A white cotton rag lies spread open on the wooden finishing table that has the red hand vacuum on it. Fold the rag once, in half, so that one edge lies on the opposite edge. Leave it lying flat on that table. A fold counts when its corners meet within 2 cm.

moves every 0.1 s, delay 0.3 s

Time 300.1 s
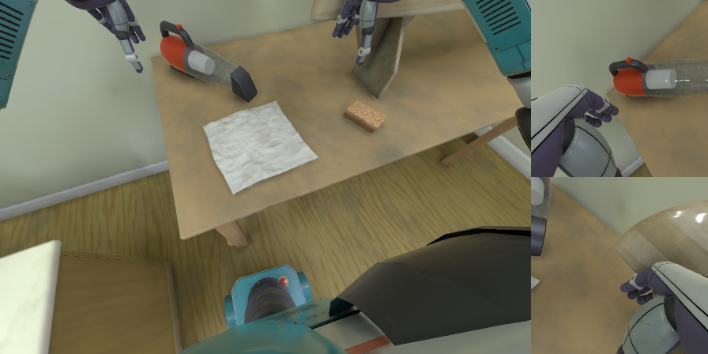C563 R548559368500600500472500596093t515490622i521603619m504605623r487605619l472601598e612548297 L429557358500600500528500404093t515510622i521397619m504395623r487394619l472398598e396549274

hold
R497500498t500504500i500497501m500496500r500496500l500498501 L503500497t500496500i500503501m500504500r500504500l500502501
R493502495500499500500t500507500i500494502m500493500r500493500l500495503 L508502493500499500500t500493500i500506502m500507500r500507500l500505503
R487505491t500510500i500491503m500490500r500490500l500493504 L515505486t500490500i500509503m500510500r500510500l500507504
R480509486500498500500t500510500i500490503m500489500r500490500l500494503 L523508480500498500500t500489500i500510503m500511500r500510500l500506503
R473513482500497500500t500511500i500489502m500489500r500490500l501493503 L529513474500497500500t500489500i500511502m500511500r500511500l501507503
R470518480500497500500t500511500i500489501m500489500r500489500l501492503 L534517470500497500500t500489500i500511501m500511500r500511500l501508503
R469522480500496500500t500510500i500489501m500489500r500489500l501491503 L536521469500497500500t500490500i500511501m500511500r500511500l500509503e505509500
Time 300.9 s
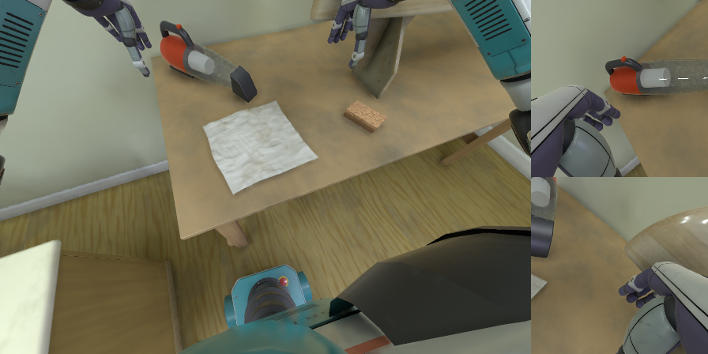C563 R544561365500600500471500596083t515499622i521596621m504597623r488596620l472596602e611549298 L434559354500600500529500404083t515501622i521404621m504404623r488403620l472404602e396551274

R470525480500496500500t500507500i500490500m500489500r500489500l500490503 L537523469499496500500t500493500i500510500m500511500r500511500l500509503e500498501
R471528481500497500500t500506500i500495500m500495500r500495500l500490502 L534527470499496500500t500494500i500505500m500505500r500504500l500510502e498492502
R474531483500497500500t500505500m500495500r500496500l500497501 L532531472500497500500t500495500m500505500r500504500l500504501e499491504
R477534485500496500500t500506500i500497500m500496500r500496500l500497501 L529536475500497499500t500494500i500503500r500504500l500503501e504501504
R481536487500496501500t500500499i500495500 L526539478499496499500t500500499i500505500l500502500e511515502
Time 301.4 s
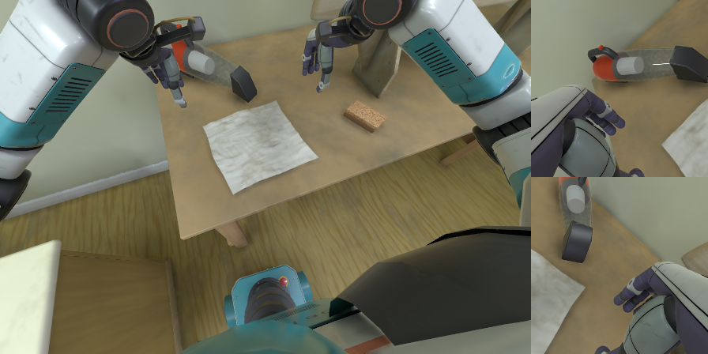C563 R528573355500600500465500594051t515513622i521579623m504579623r488580620l472582606e606557299 L454570337500600500536500407051t515487622i521421623m504421623r488420620l472417606e398556273

R486536490500497501500t501513497i500487499m500493499 L520540482499497500500t501487497i500513499m500507499
R491534494500497500500t500498500i500499500m500500499l500499500 L514538488500498500500t500502500i500501500m500501500
R495526497t500500501m500501500 L508531493500498500500t499500501
R498517499500499500500 L503521497500498500500t499504501l501502501
R500509499500499500500 L500512499
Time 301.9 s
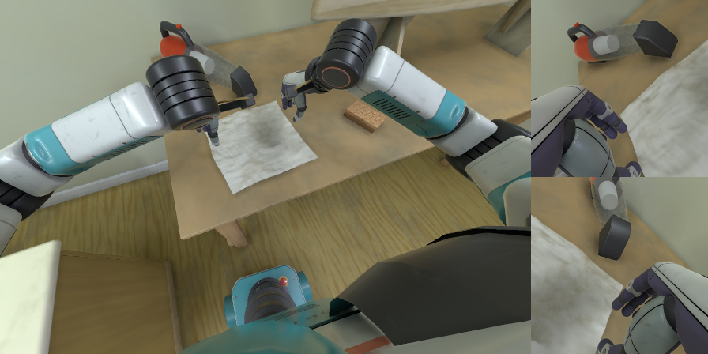C563 R517592348500600500459500591033t516523621i521570623m504572623r488575620l472578607e601567296 L467591326500600500541500409033t516477621i521430623m504427623r488425620l472423607e402560274

hold
Ll500499500
R500500500
hold
hold
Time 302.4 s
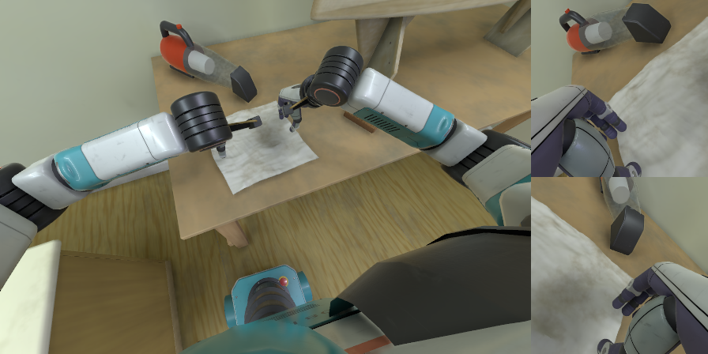C563 R516599347500600500457500590040t515520622i521575623m504575623r488575620l472577607e601570293 L469599324500600500543500410040t515480622i521425623m504425623r488425620l473424607e404566272

R500502500 L500502500
R500506500 L501506500
R500510500 L501510499
R500511500 L500512499e499502497
R500512499 L499513500e499502497
R500513499 L500512500e500503497
R500511500 L500510499
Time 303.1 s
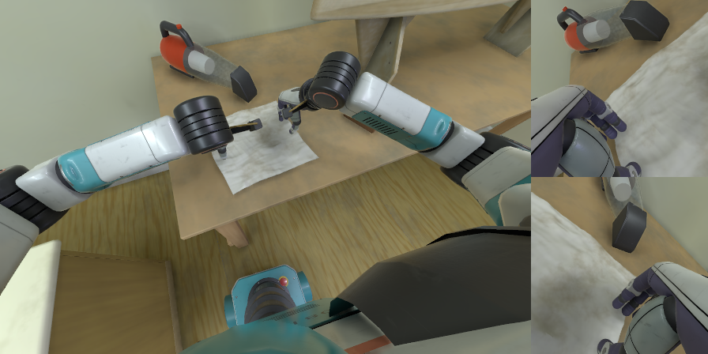C563 R516602347500600500457500590040t515520622i521575623m504575623r488575620l472577607e601571292 L469602324500600500543500410040t515480622i521425623m504425623r488425620l473423607e404567271

R500507500 L500507500
hold
Rt500501500m500501500
Lm500499500
Lt500499501
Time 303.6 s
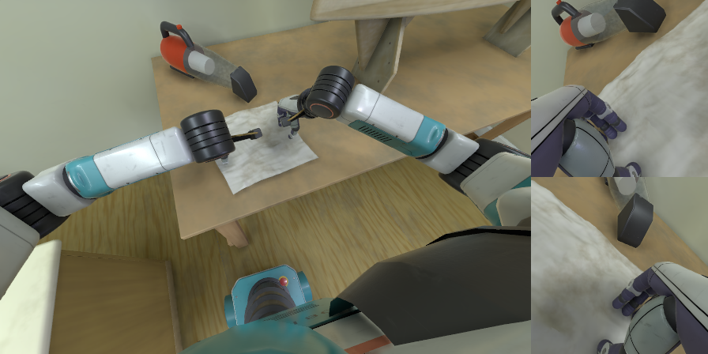C563 R516607348500600500457500590040t515519622i521575623m504574623r488575620l472577607e601573291 L469607325500600501543501410040t515480622i521425623m504425623r488425620l473423607e403568270

Rt500502500i500498500m500499500r500497500l500492501 Li500502500m500501500r500503500l500502500
R500504500t500505500i500494500m500496500r500494500l500489501 Lt500496500i500506500m500504500r500506500l500505500
Rr500494500l500491500 L500503500t501495500l500504500
Ri500494500m500496500r500494500l500497500 Li500506500m500504500r500506500l500505500
Rt500505500i500494500m500496500r500494500l500499500 Li500506500m500504500r500506500l500507500
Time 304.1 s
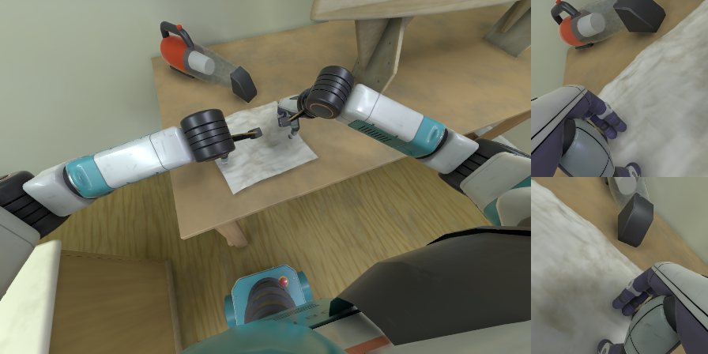C563 R516607348500600500457500590040t515519622i521574623m504574623r488574620l472573608e601573291 L469607325500600500543500410039t514480622i521426623m504426623r488426620l473425607e404568270

Ri500494500m500496500r500494500l500496500 Lt501495500i500506500m500504500r500506500l500507500
Rt500505500i500494499m500496500r500494500l501494500 Li500506499m500504500r500506500l500506500
Rt500506500i500494499m500496500r500494500l501493500 L499504500t501494500i500506499m500504500r500506500l500504500
Rt500506500m500496500r500494500l500494500 Lt501494500m500504500r500506500l500503500
Rt500507500m500496501r500494500l500493499 Lt501493500m500504500r500506500l500503500
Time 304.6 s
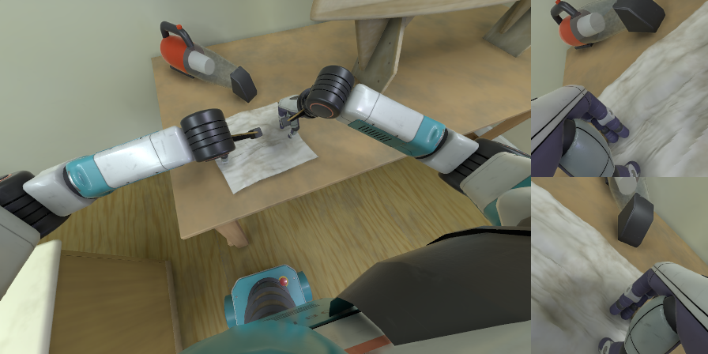C563 R516607348500600500457500590029t515522622i521564623m504568623r488564620l472565608e601573291 L469607325500600500543500410030t514479622i521436623m504432623r488436620l473434607e404568270

Rt500502499i500498499m500496500r500494500l500494499 Li500502499m500504500r500506500
Ri500496499m500495500r500494500 Lt501492499i500504499m500504500r500506500l500503500
R500504500i500498500m500495500r500494499 L499504501t501492499i500502499m500505500r500506500
R500504500i500502500m500496500r500494499 Lt501492499i500498500m500505500r500506500l500503500
Ri500502500m500496500 L499504500t501493500i500497501m500504500l500503500
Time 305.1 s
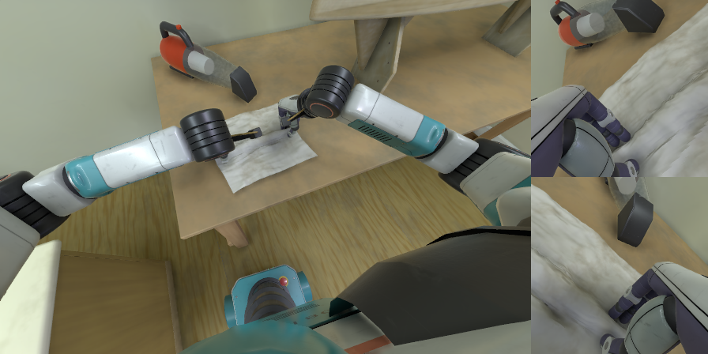C563 R516607348500600500457500590020t515525622i521558622m504562623r488554620l472555607e601573291 L469607325500600500543500410021t514476623i521442622m504438623r488445620l473439607e403568270

R500504499t500501501i500498500m500496501r500498500 Lt500494500i500496501m500504500l500503500
Rm500496501 Lt500494500m500504500l500504500
Ri500502501m500496501l500505501 Lt500492500i500501500m500504500l500504499
Ri500501500m500495500 Lt500492500i500504499m500505500l500505499
Ri500497499m500495500 Lt500492499i500505499m500505500l500504499
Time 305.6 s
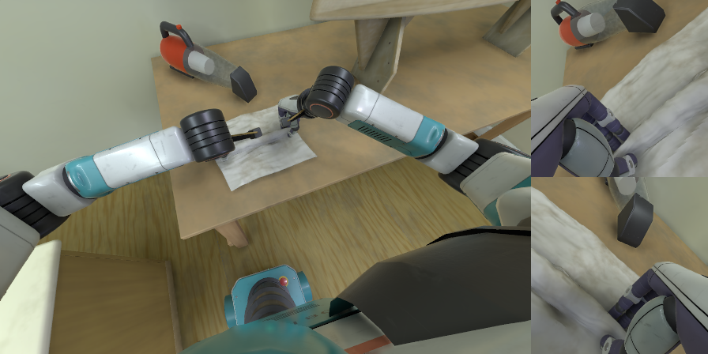C563 R516607348500600500457500590017t515525621i521557622m504555622r488548619l472554607e601573291 L469607325500600500543500410013t515470622i521441622m504444623r488452620l472443607e403568270

Ri500497499l500501500 Lt500492499m500505500
Ri500503501 Lt500492499i500502499
Li500504499
Lt500492499i500503499
Ri500498500l500501500 Lt500496499i500495501
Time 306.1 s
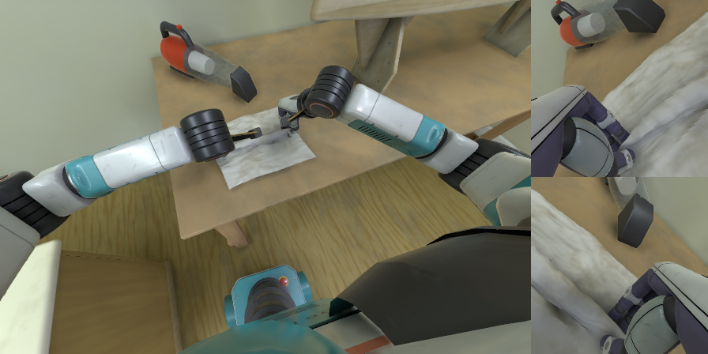C563 R516607348500600500457500590011t515525622i521555621m504547623r488548619l472558608e601573291 L469607325500600500543500410001t515463623i521445621m504451623r488452620l472450606e403568270

Ri500496499 L499506500i500497501
Ri500495499l500501500 L499505500i500502499
R500497499499500500500i500496499l500501500 L499498500499500500500
R501488499498500499500i500497499l500501500 L500489499498500499500i500503499
R502474496498500499500i500496499l500501500 L502474496497500499500i500494502
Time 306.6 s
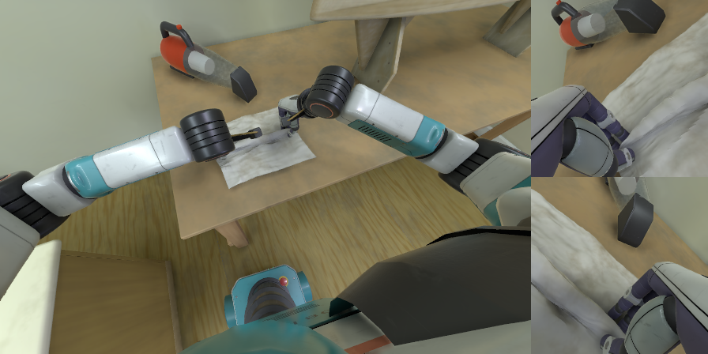C563 R516607348500600500457500590011t515525622i521556621m504547623r488548619l472559608e601573291 L469607325500600500543500410000t515463623i521444622m504451624r488452620l472450606e403568270

R503463492497500499500l500501500 L504464492496500499500e501485513
R506461488496500498500l500501500 L506461488496500498500i500496501e498473518
R508463484495500498500t501511498i500498499m500498499l500502500 L508463484496500498500i500502499e496463521
R510466479495500498500t502526492i499491497m500494497l500501500 L510466479496500498500e498462520
R511470477496500498500t504537484i498485493m501490495 L511470477495500498500i500499500e501465517
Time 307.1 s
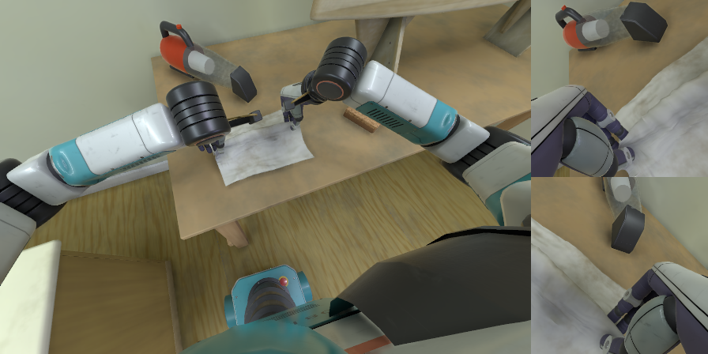C563 R517595345502600495457505590009t515526622i521551620m504547623r488548619l472561608e601569294 L470595322502600495543494410001t515462623i521441622m504451624r488452620l472450606e404564273

R509479481497499498500t505535481i498483491m501490494 L509479480496500499500i500496501e502472513
R506487486497500499500t505535480i498481490 L506487485497500499500e502478509
R503494492498500499500i497481490 L503494492e501488504
L501498498t501490496i500499500m500504498r500497500l500497501
Rt504535480m500490494 Lt503476489i499507498m501508496
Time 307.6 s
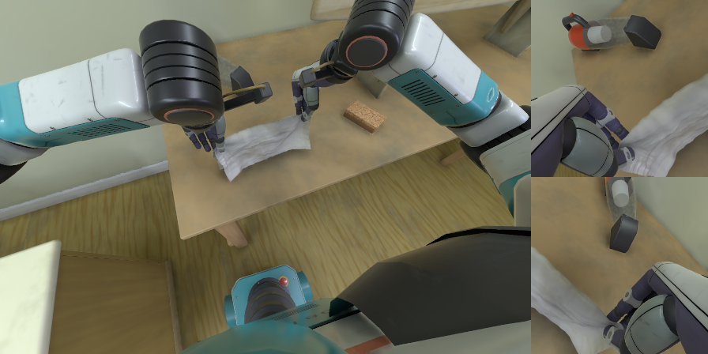C563 R523580334506599489457513589000t516536621i521549619m505546622r488548619l472562608e604562298 L475580311506599489543487411001t515462623i521441622m504451624r488452620l472450606e403546282

Ri497480489 Lt505465479i499514495m501512493
Rt504535480 Lt504467479i499515495m502513493
hold
hold
R500502502 L499502502i499518494r500501500l500501500
